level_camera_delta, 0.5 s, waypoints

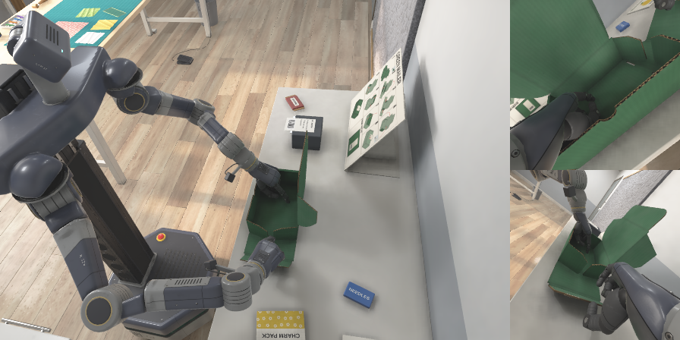R -41 920 478, 14 95 27, 43 -30 85, 19, tips 18 24 104, 17 72 108, 6 43 74, -10 40 66, -21 39 60. L -27 970 751, 7 100 -3, -94 8 32, 0, tips 33 -78 94, 28 -114 120, 5 -40 64, -10 -38 59, -22 -37 55. Base. Camera 973, -6 74 67, 100 8 0

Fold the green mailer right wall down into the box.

R502510513498499501498t500502504i500499500m500500499r500500500l500500500 L495515499504502508500t500500500i503519506m500500500r500501500l500500501 B500500501
